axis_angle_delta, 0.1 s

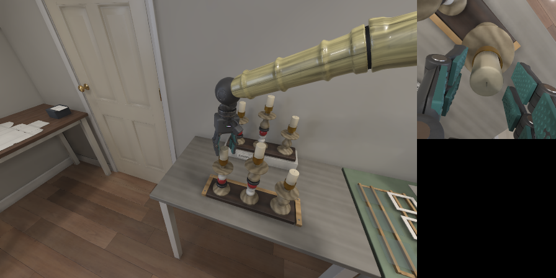R 668 80 276, 0 0 -100, -40 92 0, 52. Base. Camera 137 20 695, 79 19 -58, 23 -97 0

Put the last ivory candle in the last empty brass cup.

position: -1.5 -0.5 4.4; rotation: 0.58 -0.81 0.04 0.2
base: 0.0 0.0 0.0
